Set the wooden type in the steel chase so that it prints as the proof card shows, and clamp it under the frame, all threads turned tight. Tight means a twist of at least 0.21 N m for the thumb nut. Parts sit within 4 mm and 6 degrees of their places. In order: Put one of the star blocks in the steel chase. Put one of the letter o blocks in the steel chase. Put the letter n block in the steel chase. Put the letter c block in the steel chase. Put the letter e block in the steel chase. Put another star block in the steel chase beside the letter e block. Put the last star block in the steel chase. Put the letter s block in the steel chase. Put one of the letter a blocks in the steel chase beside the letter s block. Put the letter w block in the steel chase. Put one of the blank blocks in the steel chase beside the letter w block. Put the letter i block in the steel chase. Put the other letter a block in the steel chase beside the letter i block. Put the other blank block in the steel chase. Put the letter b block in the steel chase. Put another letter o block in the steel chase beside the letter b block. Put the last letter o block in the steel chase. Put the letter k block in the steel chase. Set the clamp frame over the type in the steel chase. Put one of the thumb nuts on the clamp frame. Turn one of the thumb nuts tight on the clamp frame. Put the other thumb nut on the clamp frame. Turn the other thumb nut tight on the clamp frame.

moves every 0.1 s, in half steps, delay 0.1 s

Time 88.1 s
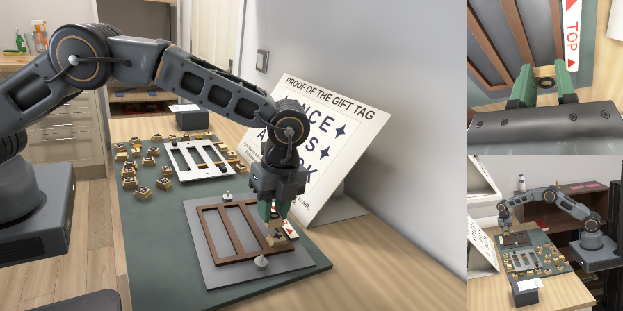C526 R527588365501600500595499531027e446518373

R501522497
R501520497
R501520497
R502518499
R500514500500500500510
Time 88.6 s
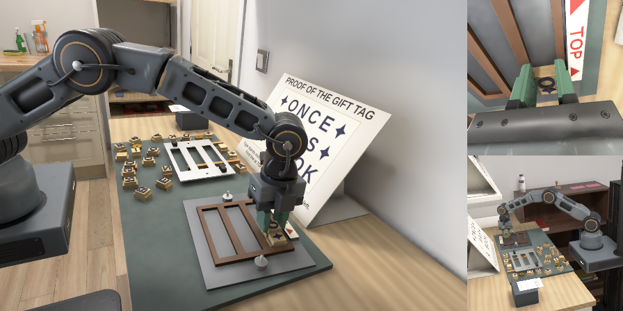C526 R527593364501600500595499531027e447520372

R500508500500500500507
hold
hold
R500496500
R500478500
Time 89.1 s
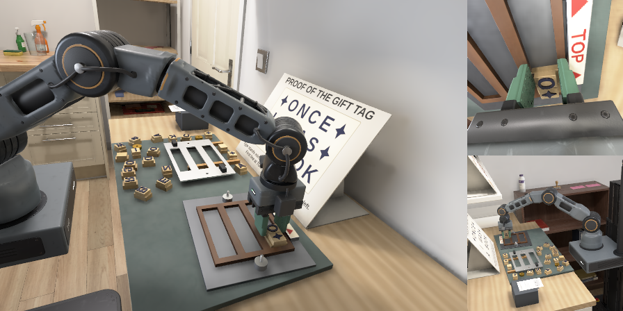C526 R528595364501600500595500531034e447520372

R497460502
R483464514500510500500
R462480531500524500500
R434486554500544500500
R409484574500560500500
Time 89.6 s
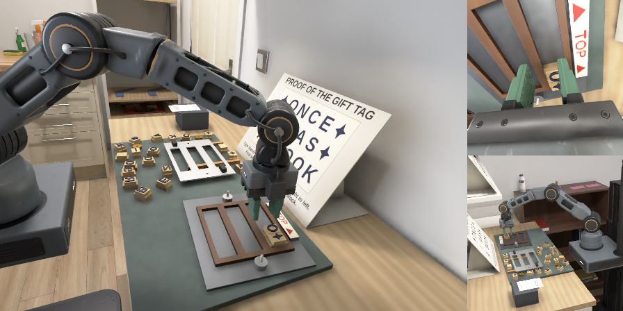C526 R520588371501600500599499513034e440510375

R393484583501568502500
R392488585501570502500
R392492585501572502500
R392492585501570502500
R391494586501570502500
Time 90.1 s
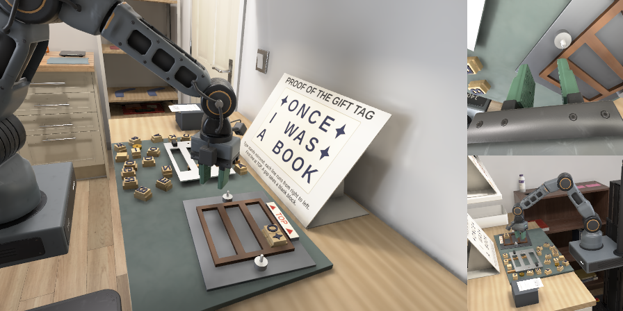C526 R491585393501600500587499450034e418493384

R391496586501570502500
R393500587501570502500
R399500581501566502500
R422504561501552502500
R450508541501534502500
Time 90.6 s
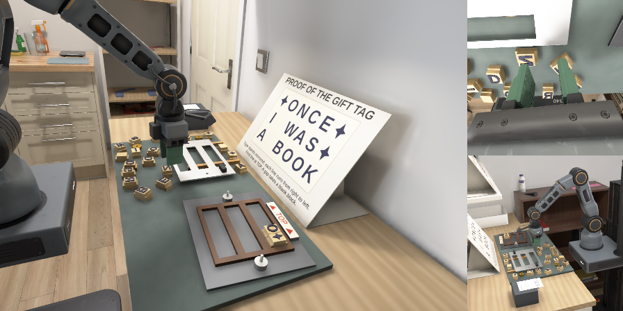C526 R465585413501600500547499412034e402488387

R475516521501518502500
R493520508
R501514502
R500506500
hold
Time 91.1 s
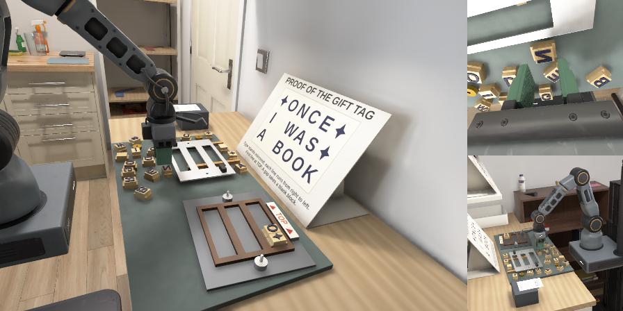C526 R461588417500600500536500407034e401487388

hold
hold
hold
R511504503
R517508506500498500500
R515514505
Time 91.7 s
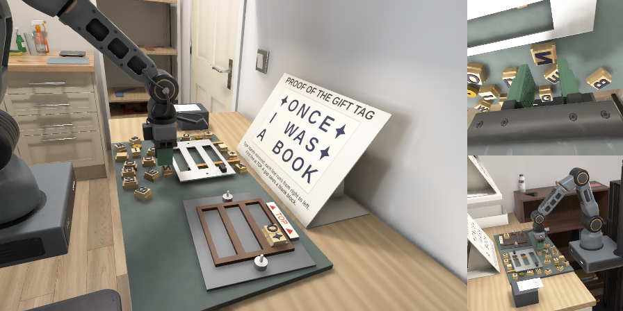C526 R463589418500600500536500407034e403488389

R505518501
R500526500
R498528501
R500524500
R500516500
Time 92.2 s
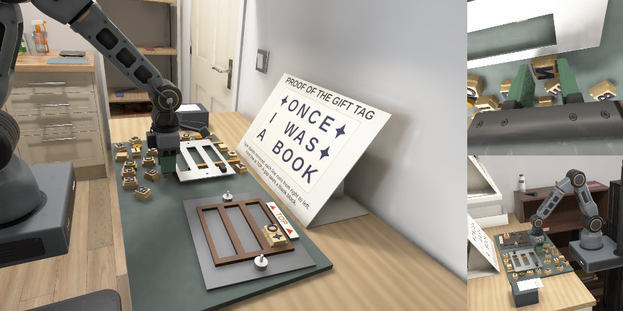C526 R463596418500600500537500407034e407490391

R500508500
hold
hold
R500500500500500500484
hold
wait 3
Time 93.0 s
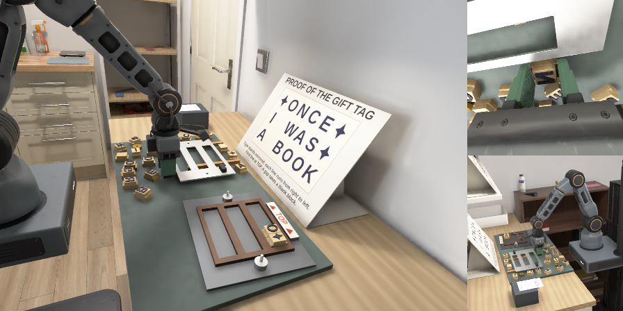C526 R463597418500600500537500407034e407490391

hold
R500494500
R500470500
R501446497
R503448482
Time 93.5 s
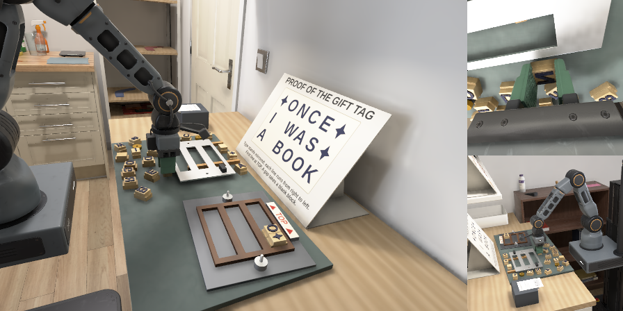C526 R463594418500600500537500407027e406489390

R508466463500498500500
R515478434501496502500
R520484410498494501500
R522492397498492501500
R521502400500492500500
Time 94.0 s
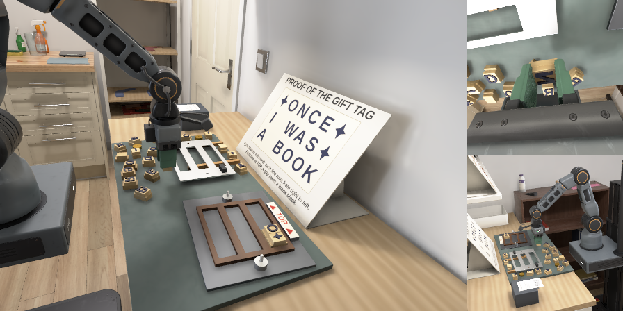C526 R467584402500600501540501408027e400487383

R515512422
R509522448497498499500
R507542475497498499500
R502556492
R499548498
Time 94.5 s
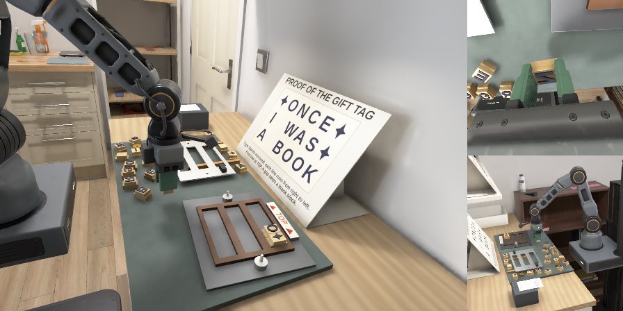C526 R470590387500600500543500410027e404488381

R498528501
R500512500
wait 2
R500500500500500500510
R500500500500500500507
hold
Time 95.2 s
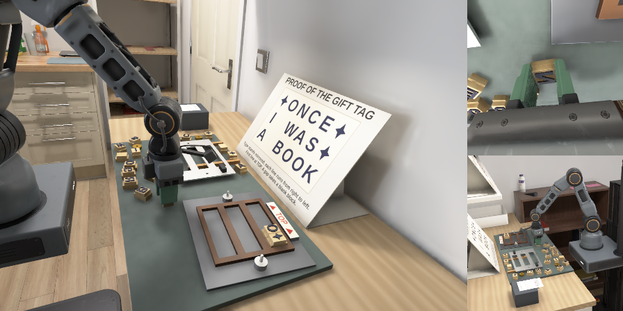C526 R469597387500600500543500410027e408489381

hold
hold
hold
R500496500
R500470500
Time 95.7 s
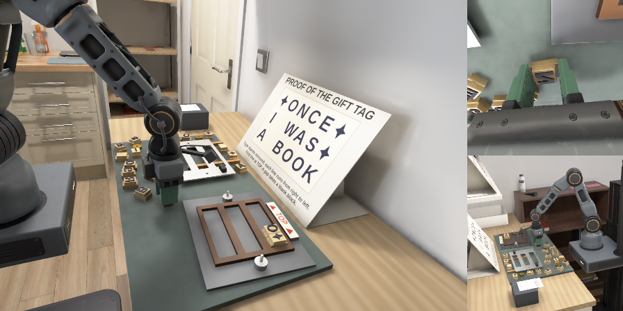C526 R469597387500600500543500410034e408489381

R503446501
R503450501
R504468502
R507478505
R512480505
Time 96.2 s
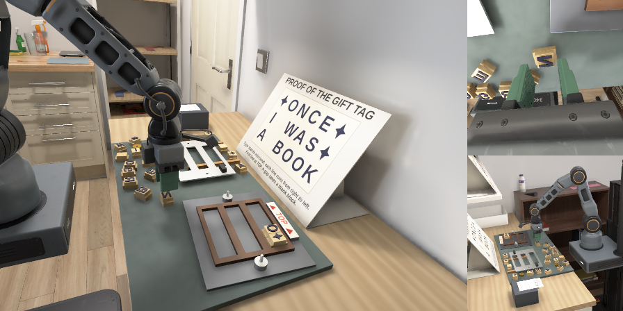C526 R470587387500600500543500410034e402487381

R509492504
R506506503
R503518501
R500522500
R500516500
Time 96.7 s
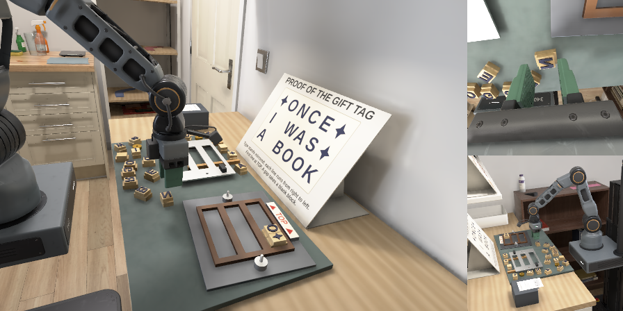C526 R472587388500600500543500410034e404488381

hold
R500500500
hold
R500502500
R500514500
R499526498
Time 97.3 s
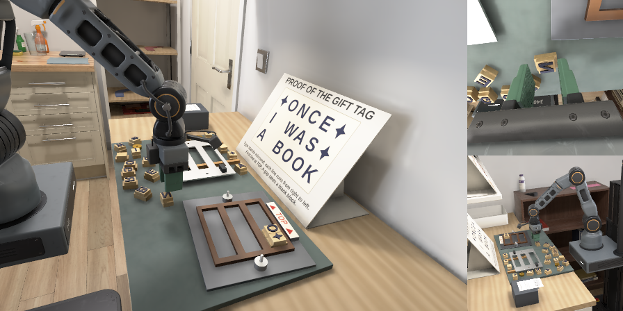C526 R472589388500600500543500410034e405488381

R497532499
R498530501
R500524500
R500516500500500500484
hold
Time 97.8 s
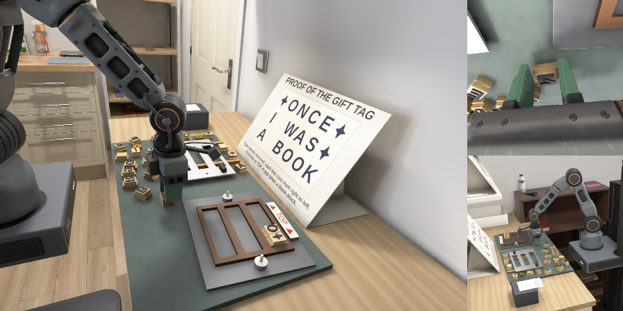C526 R472596388500600500543500410034e410490382

R500502500
hold
hold
hold
R500494500
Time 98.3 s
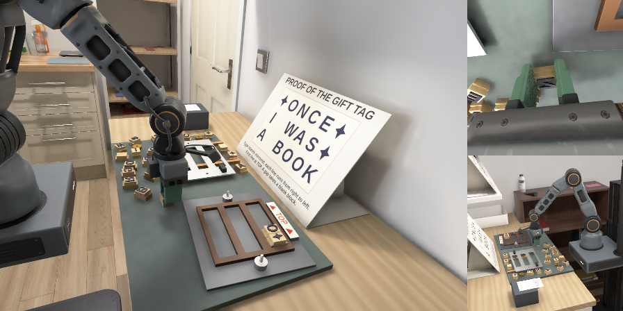C526 R472597388500600500543500410027e410490382

R500470500
R504446500500498500500
R521446492500484500500
R547460485500464500500
R585480472500436500500
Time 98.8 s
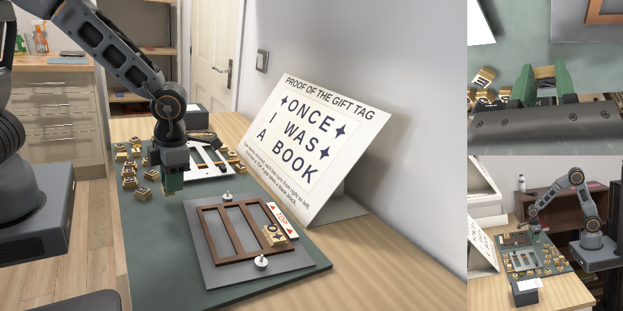C526 R475587387500600500551500414027e407489381

R616494461500414500500
R632496456500402500500
R634492457499398498500
R632492456498398497500
R626496457499404498500
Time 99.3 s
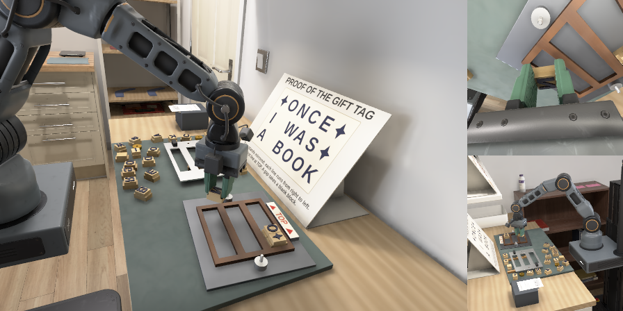C526 R507583377499600500598501481027e432503377

R597500467501426497500
R564506479501450497500
R532514491499474498500
R510522497
R500516500
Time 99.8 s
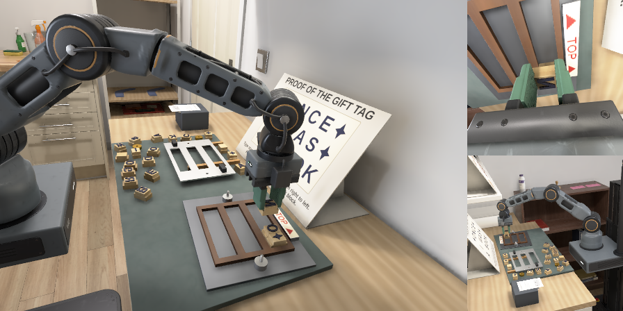C526 R525584370500600500595500531027e444515375

hold
hold
hold
R500508500
R502518499
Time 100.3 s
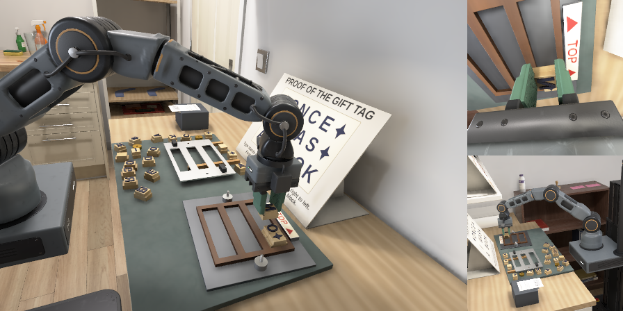C526 R525587370500600499595500531027e444516375

R502524499
R499522498
R499520498
R501520497
R502518499
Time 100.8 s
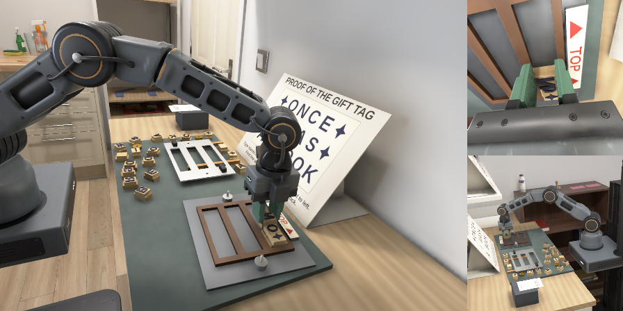C526 R526593370500600499595500531027e445518375

R500514500502500499510
R500508500502500499507
hold
hold
hold
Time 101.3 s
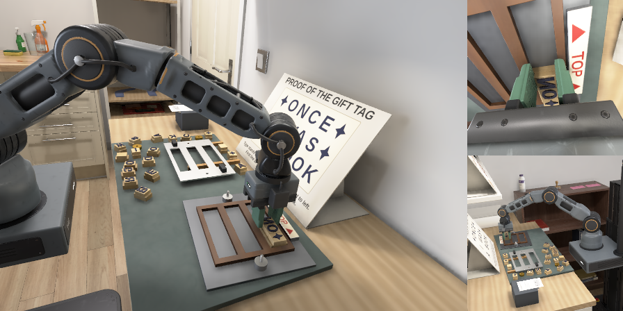C526 R526595370500600500595500531034e446518375

hold
R500496500
R500478500
R499460503
R490464519499502498500
R479482540500504500500
